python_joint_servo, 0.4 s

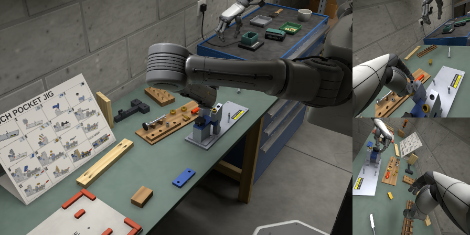R joints 68 85 -66 114 105 -48 -15, 608 -324 1122, 0 -1 -100, 57 82 0, 51, tips 13 17 134, 25 85 136, 7 85 135, -11 44 71. L joints 90 56 -120 127 -3 -33 123, 526 27 1023, -1 -30 -95, -83 53 -16, 2, tips 16 -37 134, 18 -63 135, 7 -49 67, -11 -47 60. Torso joints 816. Base. Camera -48 1101 1806, 45 -67 -59, -83 -55 0
right.servo_j([1.185, 1.487, -1.156, 1.992, 1.827, -0.838, -0.261])
right.gripper.move(0.051)
right.move_thumb(0.013, 0.017, 0.134)
right.move_index(0.025, 0.085, 0.136)
right.move_middle(0.007, 0.085, 0.135)
right.move_ring(-0.011, 0.044, 0.071)
left.servo_j([1.571, 0.974, -2.092, 2.216, -0.054, -0.577, 2.143])
left.gripper.move(0.002)
left.move_thumb(0.016, -0.037, 0.134)
left.move_index(0.018, -0.063, 0.135)
left.move_middle(0.007, -0.049, 0.067)
left.move_ring(-0.011, -0.047, 0.060)
torso.move(0.816)
base.move(0.000, 0.000, 0.000)

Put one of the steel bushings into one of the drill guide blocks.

right.servo_j([1.186, 1.488, -1.156, 1.992, 1.827, -0.839, -0.260])
right.move_thumb(0.013, 0.016, 0.134)
left.servo_j([1.549, 0.961, -2.085, 2.206, -0.064, -0.586, 2.143])
left.gripper.move(0.000)
left.move_thumb(0.019, -0.060, 0.125)
left.move_index(0.022, -0.040, 0.126)
left.move_middle(0.007, -0.048, 0.068)
